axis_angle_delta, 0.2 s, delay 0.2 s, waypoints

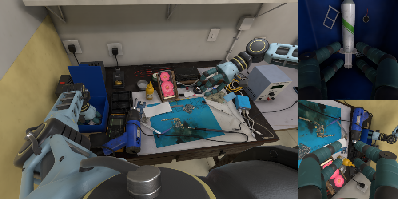R 484 -51 225, -16 76 -63, -8 62 78, 22, tips 18 -19 131, 19 19 131, -19 19 131, -19 -19 131. L 492 445 22, -3 0 -100, -8 -100 0, 27, tips 18 21 131, 19 -21 131, -19 -17 131, -19 24 131. Camera 106 239 653, 62 -11 -77, -14 -99 3

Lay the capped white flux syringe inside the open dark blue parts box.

right position: 0.0 0.0 -0.1; rotation: -0.08 0.77 -0.64 0.3; gripper: 2.2; thumb: 0.0 0.0 0.0; index: 0.0 0.0 0.0; middle: 0.0 0.0 0.0; ring: 0.0 0.1 0.0
left position: -0.1 -0.1 3.1; rotation: -0.31 0.41 -0.86 0.6; gripper: 2.6; thumb: 0.0 0.0 0.0; index: 0.0 -0.1 -0.1; middle: 0.0 0.0 0.0; ring: 0.0 0.0 0.0
